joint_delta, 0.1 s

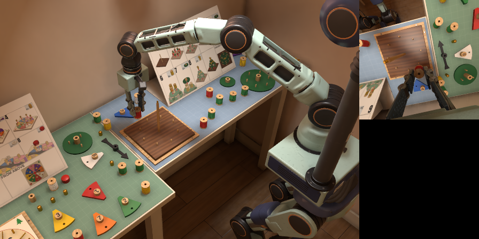R joints -28 53 10 58 -8 71 34, 569 352 132, -1 0 -100, -5 100 0, 29. Torso joints 332. Base. Camera -345 927 1125, 54 -46 -70, -65 -76 0

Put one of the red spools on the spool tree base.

R500502499522499476502494
